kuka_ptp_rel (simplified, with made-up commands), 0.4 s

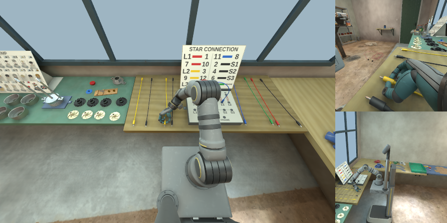R joints -4 53 7 93 -140 -76 90, 341 179 -2, -71 0 -71, -1 100 1, 3, tips 16 27 90, 16 46 91, 5 38 57. Torso joints 526. Base. Head 0 57. Camera 9 159 665, 54 0 -84, 0 -100 0

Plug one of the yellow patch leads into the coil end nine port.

PTP_REL {A1 -0.02, A2 -0.47, A3 0.00, A4 0.12, A5 0.01, A6 -0.26, A7 0.23}
GRIP(0.0)
SET_index({index_x 0.9, index_y -1.6, index_z -1.6})
SET_middle({middle_x 0.1, middle_y 0.3, middle_z -2.5})
